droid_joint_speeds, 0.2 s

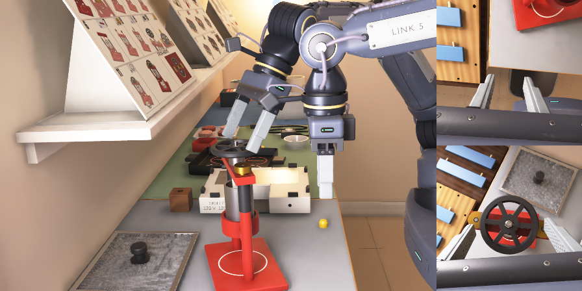R joints -43 47 11 56 -33 66 26, 528 182 266, 43 25 -87, 49 -87 0, 102. L joints 1 3 5 99 -21 81 9, 385 275 210, 0 0 -100, 1 -100 0, 42. Torso joints 479. Base. Camera 430 1012 500, 16 -95 -28, -99 -15 -7

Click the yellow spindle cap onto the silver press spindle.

[-0.01, -0.25, -0.03, 0.11, 0.06, 0.22, 0.09, 0.07, -0.26, 0.15, 0.20, 0.45, -0.04, -0.41, 0.64, 0.62, 0.000, 0.000, 0.000, 0.00]
